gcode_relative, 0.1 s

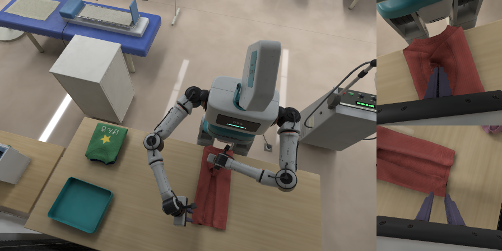R 581 -113 866, 0 38 -92, 98 18 7, 30. L 239 -35 812, -26 -2 -96, 12 99 -6, 3. Base. Camera 680 -133 2100, -45 -9 -89, -25 97 2

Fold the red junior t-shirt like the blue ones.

T2 G91 G1 X0.8 Y-0.7 Z7.1 A-1.1 B0.2 C0.4 S0.0
